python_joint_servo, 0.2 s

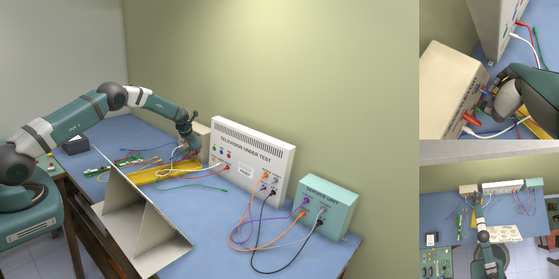R joints -8 62 59 35 110, 805 134 95, 42 63 -65, 9 -74 -66, 0, tips 18 36 106, 19 55 108, 7 45 62. Torso joints 623. Base. Camera 16 -795 720, 63 65 -43, 73 -68 5
arm.servo_j([-0.142, 1.083, 1.034, 0.615, 1.923])
arm.gripper.move(0.000)
arm.move_thumb(0.018, 0.036, 0.106)
arm.move_index(0.019, 0.055, 0.108)
arm.move_middle(0.007, 0.045, 0.062)
torso.move(0.623)
base.move(0.000, 0.000, 0.000)

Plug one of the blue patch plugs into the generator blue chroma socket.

arm.servo_j([-0.141, 1.111, 0.974, 0.674, 1.913])
arm.move_thumb(0.019, 0.046, 0.100)
arm.move_index(0.021, 0.044, 0.102)
